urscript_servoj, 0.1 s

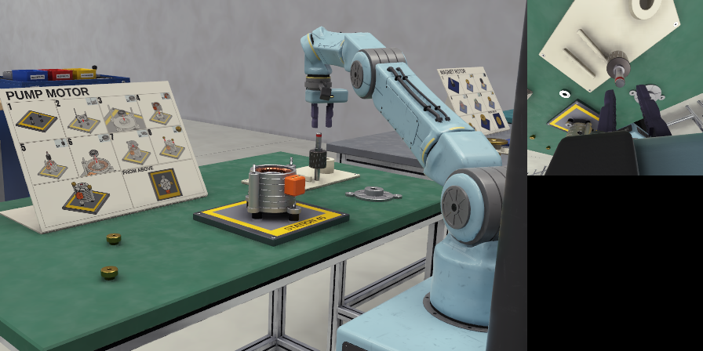R joints 28 59 -4 30 -33 111 -38, 664 -336 162, 0 -1 -100, -46 -89 1, 28. Torso joints 482. Camera -304 899 382, 66 -71 -23, -73 -69 2
servoj([0.4850, 1.0285, -0.0749, 0.5254, -0.5760, 1.9305, -0.6716])
rq_move(157)
set_torso([0.482])

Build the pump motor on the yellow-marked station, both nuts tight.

servoj([0.4852, 1.0313, -0.0626, 0.5654, -0.5475, 1.8692, -0.6370])
rq_move(171)
